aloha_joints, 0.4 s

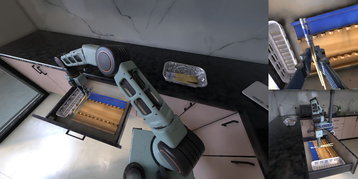R joints -47 58 28 61 -20 68 80, 312 566 775, -10 0 -99, -13 -99 1, 13. Torso joints 223. Base. Camera -8 145 1349, 58 8 -81, 14 -99 0
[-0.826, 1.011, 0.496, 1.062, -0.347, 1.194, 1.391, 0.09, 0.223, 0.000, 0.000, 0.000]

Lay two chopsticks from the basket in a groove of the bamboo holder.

[-0.902, 1.173, 0.473, 0.930, -0.374, 1.145, 1.409, 0.00, 0.223, 0.000, 0.000, 0.000]
